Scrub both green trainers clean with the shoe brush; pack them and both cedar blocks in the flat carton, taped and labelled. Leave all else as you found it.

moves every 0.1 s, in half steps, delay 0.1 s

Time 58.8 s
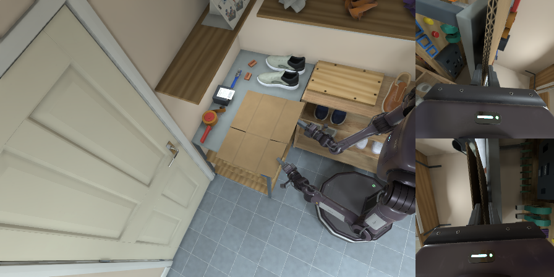C561 R560886457432500574500600500018e660835411 L523882391454530583468407516013e606833283

hold
R499498503
hold
hold
R502494499500500500482
R502490499
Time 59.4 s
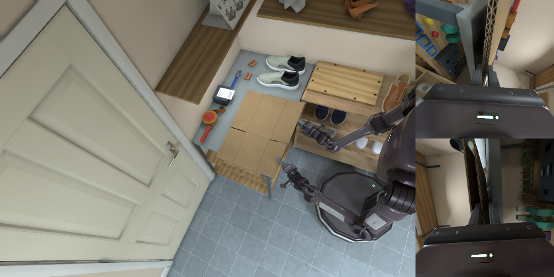C561 R558887460432500574500600500018e658835411 L523882391454530583468407516013e606833282

hold
R502494499
hold
hold
hold
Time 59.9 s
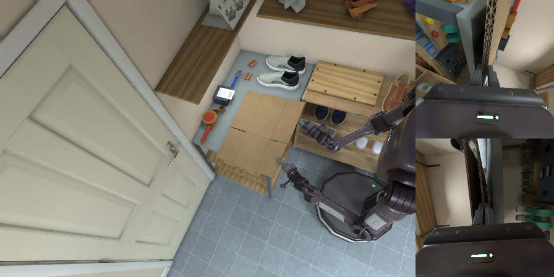C561 R558886460432501574502600501003e659835412 L523881391454530583468407516013e606833282

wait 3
R500494500
hold
R500494500
hold
hold
L504508500493500490540
L504508500493500490540
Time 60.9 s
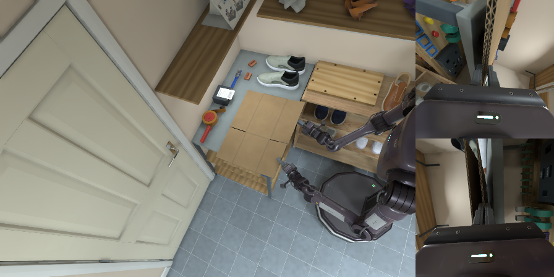C561 R558886460432501573502600501003e659835412 L523881391454530583468407516013e606833282

L504510500493500492540
L504510500493500492540
L503502501496500493540
L503496501498500496537
hold
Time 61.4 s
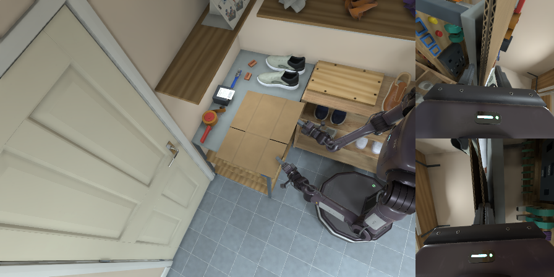C561 R557885460432500573501600501003e659835412 L523883391455533583465408518053e606833282

hold
L502498499
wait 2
L507494492e506500499
L514490479e513498486
R503494501504500500500 L524482460e521494464
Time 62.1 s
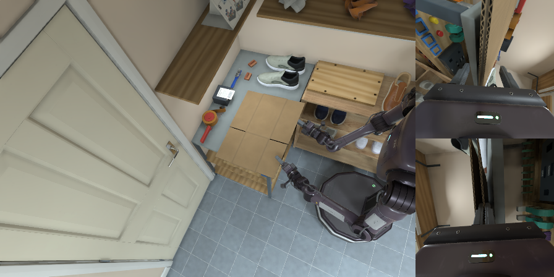C561 R557885460432500573501600501003e659835412 L524882390455534582464408518070e606833282

R502492499512500496500 L529476444499500503500e529488448
R503482496524500489500 L524478444493498513500
R501472493536500483500 L515480451486494525500
R496466488546500475500 L503486464481490533500
R491460484553500472500 L494494476478490539500
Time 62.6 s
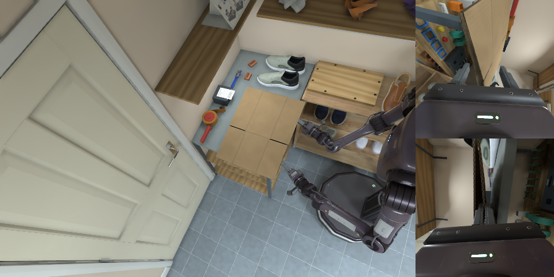C561 R557882459432493573509598518003e657835412 L530877377450534579473407523070e615830269

R490456478556500472500e488498495 L490496481477490542500
R488456473557500471500e500500491 L490494481477488542500
R486458465556500470500e504502491 L492494481477488542500
R484460461556500470500e504502495 L491492480477490542500
R481464460557500471500e504502498 L491492480476490540500
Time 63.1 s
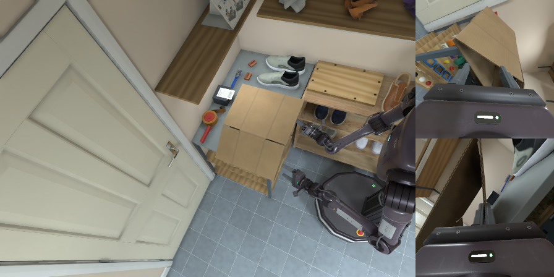C561 R554870453428476565532572561003e656835411 L527876371430527566506410543070e620830269

R480472459557500471500e502500504 L492494481478488539500
R480478454556500470500e493496508 L492492481479488541500
R477482453557500471500e489494513 L492490481477490542500
R477490453556500472500e485494515 L492490481477490542500
R478496451555500471500e485494515 L495490482477488542500
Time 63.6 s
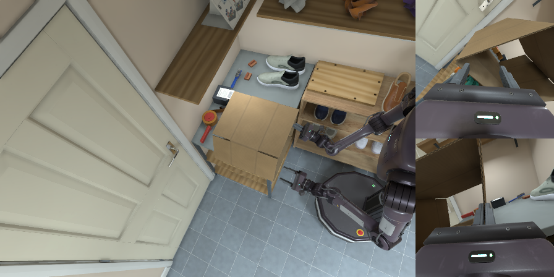C561 R547863440420466550545522587003e656834412 L524874365417510554533430563070e622832273

R476504452555500471500e486494512 L495490482478488539500
R476512452556500470500e485494510 L495490482478490539500
R477520453556500470500 L495490482477490542500
R479528457554500469500 L496490484477490542500
R483532464548500472500 L496490484478488539500
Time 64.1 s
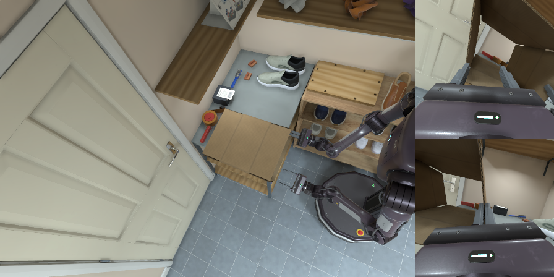C561 R540864426411467532543465583003e651833414 L522871360412486546547462580070e620834280

R488532473540500476500 L497490486480490538500
R491524482527502483500 L499490489481492533500
R496516493514502488500 L499492489485492526500
R503506501500500496500 L500494491490494519500
R510496510486500503500 L502496495493496513500
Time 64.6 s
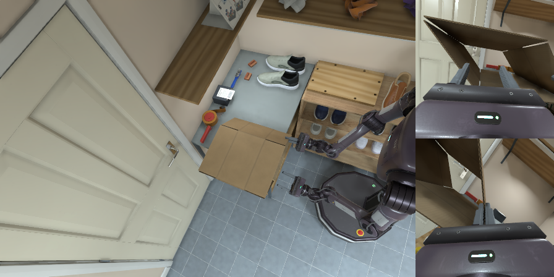C561 R536870419406473522535432565003e648832415 L521869356416466543547495588070e617836288

R514486522470500512500
R520480533458502518500
R525478543449502523500
R528480548444500526500
R528486548445500525500
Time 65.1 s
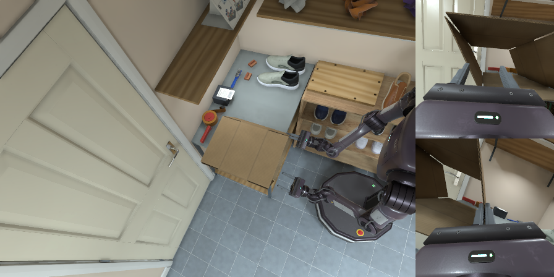C561 R540865425410468530542459581003e651833415 L521869356417462542545500589070e616836289

R525492543452502521500 L501498502
R519496531466502516500 L493494504
R512500518480500509500 L486490508
R507500508488500504500 L474486514
L465482519
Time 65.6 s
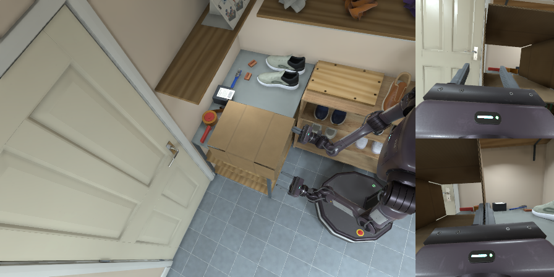C561 R545862435416465542546498589003e655834414 L519868357417462542545500589070e615836290

L459480522
L461480521
L470484516
L482490509
L493494504
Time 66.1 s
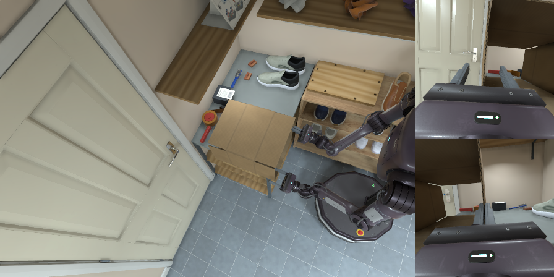C561 R545862435417465543546500589003e655834413 L509863362418462542546500589070e608836293

hold
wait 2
L502498499500500500460
L502498499500500500460
L502498499500500500460
hold
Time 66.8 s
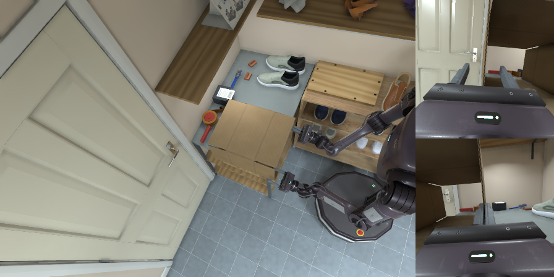C561 R545862435417465543546500589003e655834413 L508863363417463542546500589070e607836293

L502500499500500500460
L502500499500500500460
L502498499501500502463
hold
L502498499500500500500
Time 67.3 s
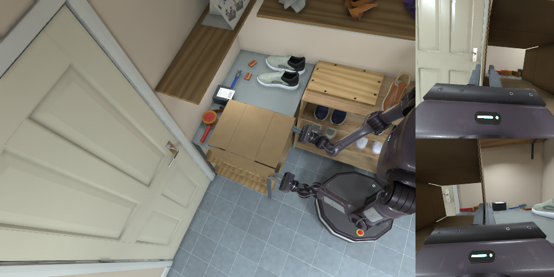C561 R545862435417465543546500589003e655834413 L508863363418462542546500589011e607836294

hold
R504498500 L502494499
R504490498498498496500 L500486500498500496500
R502474499497500495500 L502472499496500493500
R504458500495500491500 L504456500495500491500
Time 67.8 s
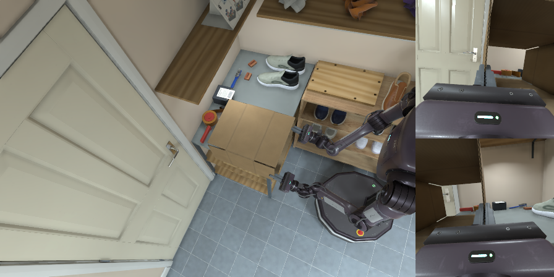C561 R545862435416467544546500589003e657834416 L507862363417464542545500589003e607835291

R503438501493500488500 L503438501493502488500
R501420502491500484500 L500420500492502486500e496480429
R498408501491498482500 L498410501492500481500
R497402504490498481500 L497400504491500480500
R495398507490500481500e511470553 L496398509491500480500
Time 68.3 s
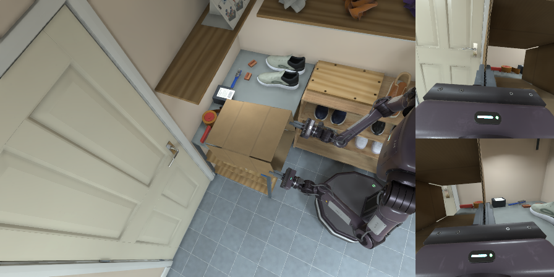C561 R545845436412486546546500589003e668829434 L507845363412482545546500589003e607830272

R494400510490500481500e497472545 L495400512491500480500
R493406513489500479500 L492408515491502480500
R492412515489500479500 L491412516492502481500
R489418517489498479500 L490416519491500482500
R485424519486498478500e470458546 L489420522491502482500e433484523
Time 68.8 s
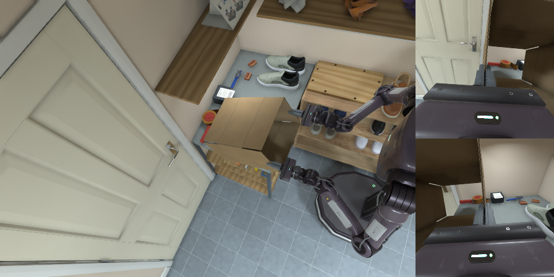C561 R542819439412512546546499589003e668822446 L505819366411509546546500589003e599825266

R485428522489498479500e470454546 L487426527491502480500e420476525
R485434522490498481500e475492504 L486434528491502480500e434484542
R485440522490498481500e460542442 L486442528491502480500e463512583
R484444525490498481500 L485446526490500478500e484530631
R484452529489498479500 L483452527490500478500e490522660
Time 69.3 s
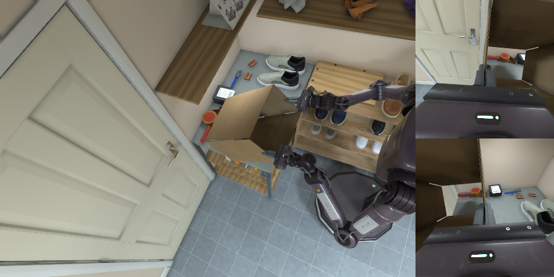C561 R537800446418538543546499589003e659819447 L500800373416534543545500589003e583824278

R480462531486500478500 L478460530489502476500e482498657
R477468533488500477500 L476466531489502476500e469472637
R474470532489500479500 L476470531490500478500e464456610
R476474531489500479500e409444479 L477474533490498478500e462448586
R475480529488500477500e418436487 L476480531489500476500e462442568
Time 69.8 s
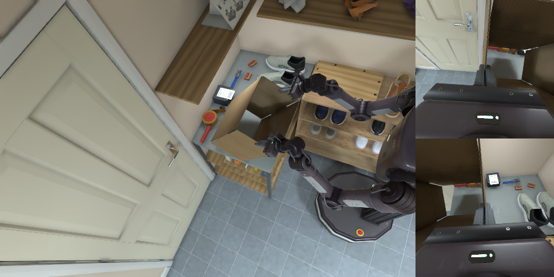C561 R531790455430562536546500589003e631821425 L493790382428559537546500589003e577822318

R474488528486500478500e433436502 L473488530489500476500e461438558
R472494529488500477500 L473496530488500477500e458434548
R470502528488500477500 L470502530489500476500e461434537
R468508529489500479500 L468506529489500476500e463432529
R469512526489500479500 L469512526490500478500e465430523
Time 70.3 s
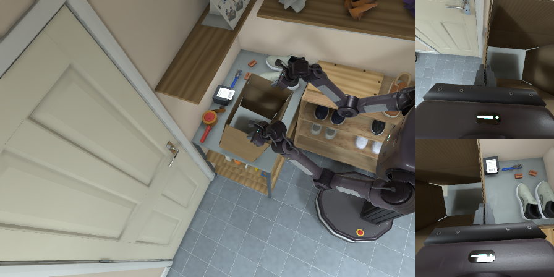C561 R522788463449582527546500589003e613803424 L485788391445579528546500589003e567805335

R471514522490498481500 L473516521491500480500e467428520
R475516518491500482500e476420527 L477516517492500481500e474432514
R480516513492500486500 L482514512494500485500e477440508
R488512507493500492500 L486512508497500490500e480450501
R495508503495500496500 L493508504497500495500e486460503
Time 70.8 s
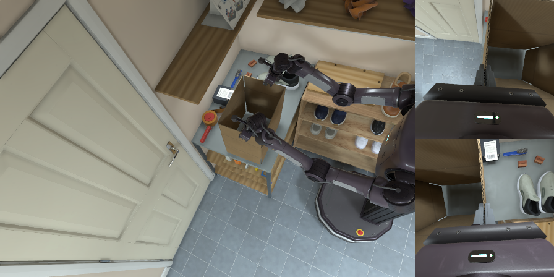C561 R514793470466592518546499589003e606783430 L476793397463591519546500589003e559787339

R498502501 L498502501500500496500e490470503
Le495482503
hold
hold
R504500498499500498522 L505500497498500496522
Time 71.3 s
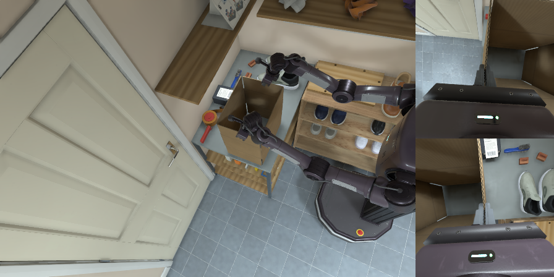C561 R512794471469594516546500589003e605780431 L474795398465592518546500589003e558783340

hold
hold
hold
hold
hold
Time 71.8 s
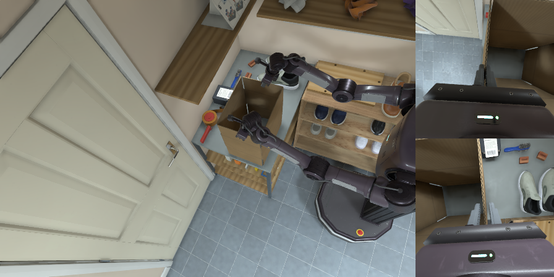C561 R512794471470594516546500589025e605778432 L474795398467593517546500589011e558782340

hold
hold
R505496497 L504494498
R507486496 L507484496
R508476493 L512468493
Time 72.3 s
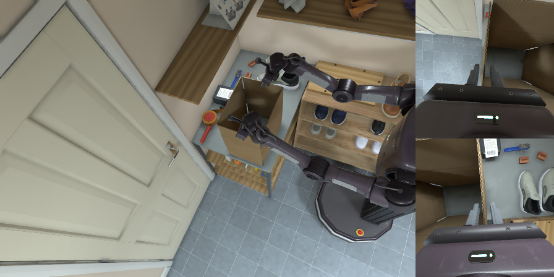C561 R512794471470594516546500589025e605779432 L475794398467593517546500589025e558782340

R511466492 L517448493
R513458491 L519432490500500504500
R512448493501500502500 L518422483503498510500
R509440495505500504500 L513422477507498521500
R504434498507502508500 L502430470513496536500
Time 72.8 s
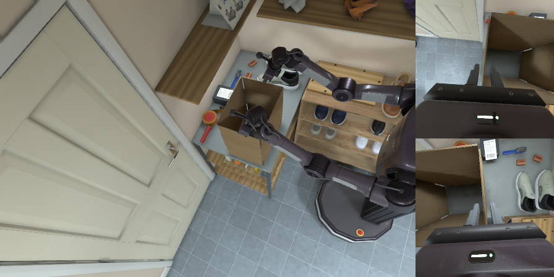C561 R514783470469593517546499589025e604775431 L478777395461590519545501589025e558779342

R493428504511502512500 L494438460515494549500
R477424512522504520500 L491432453518494559500
R467420518529506528500 L491426450522494566500e484568407
R460416519529504532500 L495422448523494567500e476554375
R459414517529500532500 L498420449523494567500e468522344
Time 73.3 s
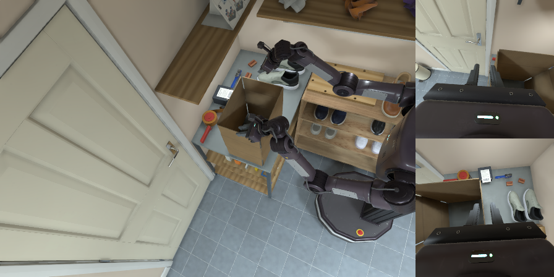C561 R508762473454582534550492586025e604768433 L476758383420553528537508592025e557795328

R460416515531498533500 L499420451522494566500e470488326
R462422509529496532500 L502424453520494562500e478458328
R467430506525494530500 L503428455519494560500e486428348
R472440504523490526500 L503432455517496557500
R477452503519488522500 L504436457517496552500
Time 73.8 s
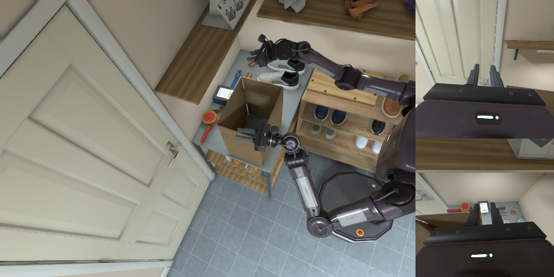C561 R496741476432553551551484585025e607763438 L476737371404493528527509596025e551789284

R482464505516486517500 L506444460516494546500
R487476505514486513500 L505456468513494536500
R492486502510488510500 L506466477511496528500e496488502
R496492502506492506500 L506474486507498521500
R499494503504494503500 L506484490504498512500
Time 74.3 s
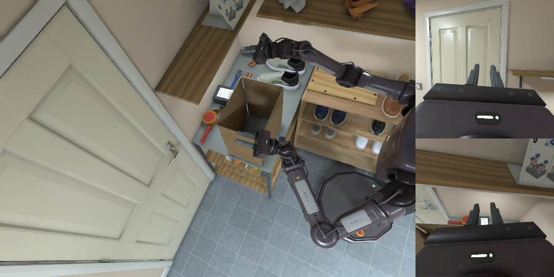C561 R491733477420537548543479588025e609764442 L477725362413456521521506598025e551778273

R503496501501496502500 L506492494
L504496500501500502500
hold
hold
hold
hold
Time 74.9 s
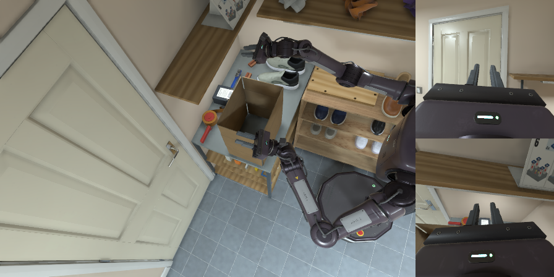C561 R491733477419536546541479589025e609764442 L477724361414453520520506598025e551777273

R506502499
R508502498 L507496501
hold
R507500501
hold
hold
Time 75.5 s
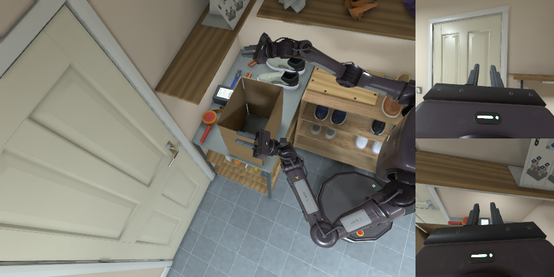C561 R491733477419536546541479589025e609764442 L477724361414453520520506598025e551777273

R504496500 L503496501
R504486500e497484495 L503486501e498490508
R504470500e498470496 L505470502e498472508
R506456499e499454498 L507456501e498458505
R506448499e498444496 L506448499e497456506
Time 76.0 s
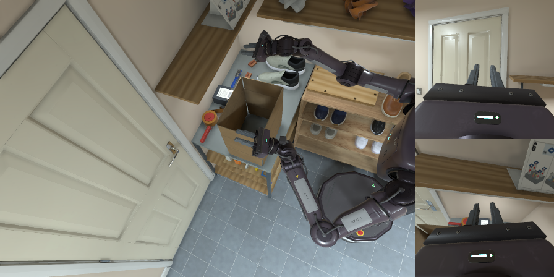C561 R491729477419536546541479589025e609762442 L477719361414453520520505598025e551774273

R506442499e495440496 L504442500e497456506
R504452500e497448495 L503452501e497460506
R503464501e498458496 L503464501e498464505
R503464501e499456498 L503462501e498462505
R504460500e499456498 L504460500e498462505
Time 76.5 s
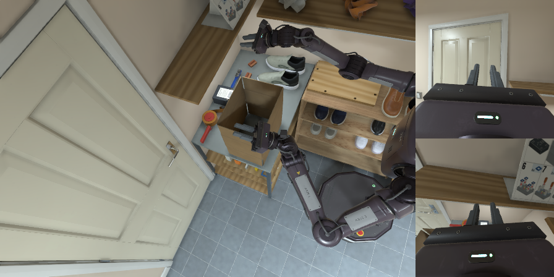C561 R491716477419536546541479589025e609749442 L477706361414453520520506598025e551762273

R506468499e500462500 L506466499e498464505
R506482499 L506482499e498478505
hold
hold
hold
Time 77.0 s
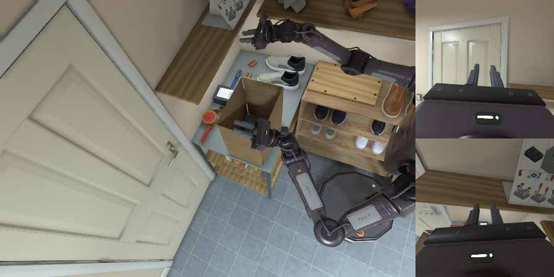C561 R491711477419536546541479589025e609742442 L477701361414453520520506598025e551754273

hold
R506498499
B502504496
B506512485
B513522471
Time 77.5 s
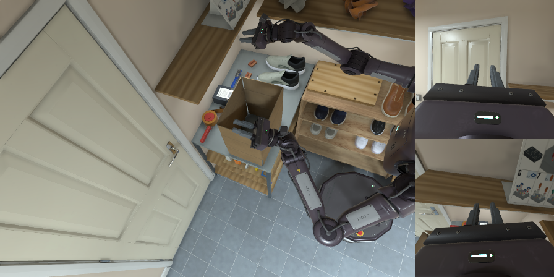C561 R492710478419536547542479588025e609742442 L477700362414453521521506598025e550754273

B519531459
B524539449
B527545441
B530550435
B532551432
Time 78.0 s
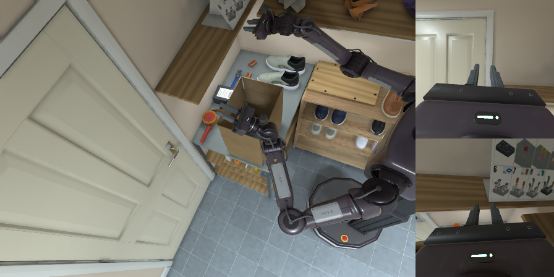C561 R498711496430536561558479579025e608741439 L462701386420453537539506592025e521754283

B532550433
L508496502 B530548436
B527544441
B524538448
B519531459
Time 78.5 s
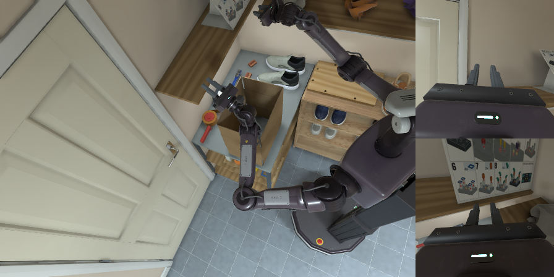C561 R513711517447536577575479562025e605742435 L450701419431453556560505579025e482754305

B513522471
B506512484
hold
hold
hold
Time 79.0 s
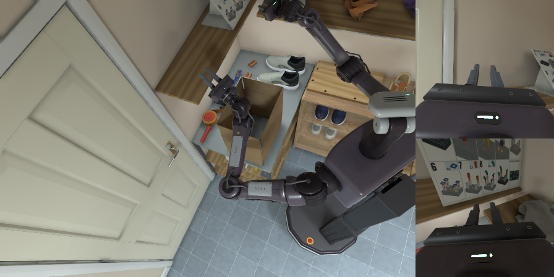C561 R519711523453536580580479556025e604742434 L449701429436453561566506575025e468754317

hold
hold
hold
hold
hold
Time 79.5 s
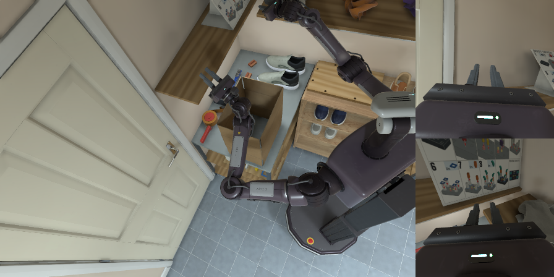C561 R519711523453536580580479556025e604742433 L448701430436453561566505575025e469754316

hold
hold
R502500492504502503540 L505504497497502499540
R493504483507504505540 L504512495495504498540
R485506467513508511540 L504520491493508499540
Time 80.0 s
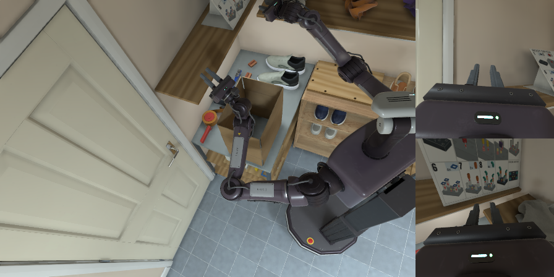C561 R519711522453534582581479555025e604743434 L449701429436454562567506574025e469754315

R477508453520510516540 L507528487490510499540
R467516434529512521540 L509534484486512496540
R460526417534512525540 L512540480482516496540
R453542409535504527540e523514506 L515552478478520496536
R451554413535494527537 L516564475475524495500
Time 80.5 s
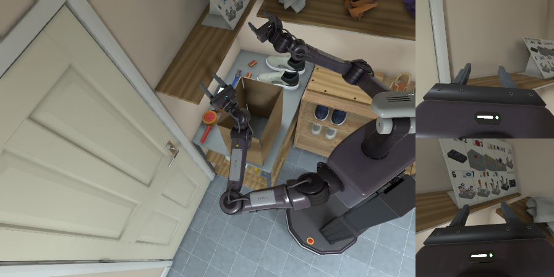C561 R509716505458504590589483543081e612752436 L451711425443465575576513564070e468753301

R453568425530476522500 L517574473472526495500
R459572440525458516500 L518580470469528494500
R471576459517442507500 L522584470467530493500
R482572475507432496500 L524584469466530491500
R491572484496430484500 L525586466466530491500
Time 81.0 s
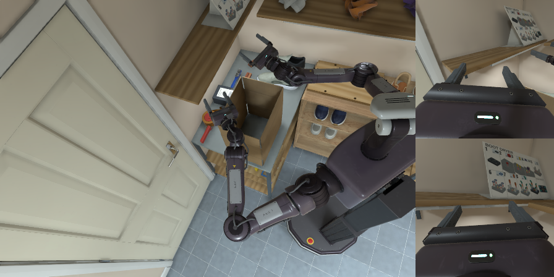C561 R497736488429478567571484569110e622759437 L455734417464492593590523536085e472743277

R497574486490434473500 L523586463467532493500
R502576483480442463500 L519588460467532493500
R507574478472452452500 L517588459467530493500
R513572473465468444500 L518586458467530493500
R519570467463484440500 L521586459467532493500
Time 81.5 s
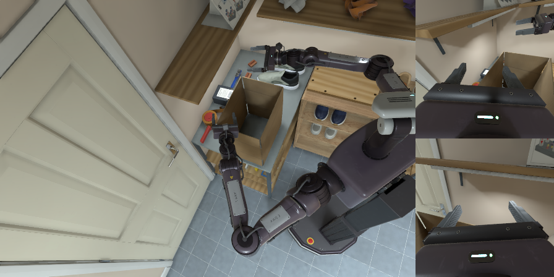C561 R496757483403514521519486597110e635754440 L460759407493525597598522501085e479735265

R522562461462496438500 L523584458467532493500
R525556457460508438500 L521580459468530495500
R525550454463516440500 L520574462469526494500
R525544454465520444500 L518566465474524494500
R524534460469522451500 L515556469478522496500
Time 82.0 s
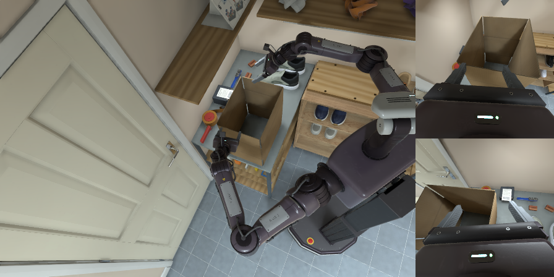C561 R502773472428569508523513596110e623738440 L465782396522552583594510469085e479735266

R521526464475520459500 L515546474480518497500
R520522469480516467500e431458469 L514536479485514497500
R517514477485512476500e441464470 L511528483487510498500
R515506485491508484500e460474476 L510520485490508499500
R511504487494506489500e469482480 L509512491494506501500
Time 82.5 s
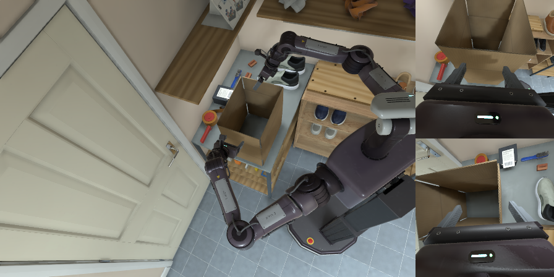C561 R505779464454589501544521588110e606727433 L467793390535563570589501455085e476739270

R508502493
L504500498
hold
hold
hold
hold
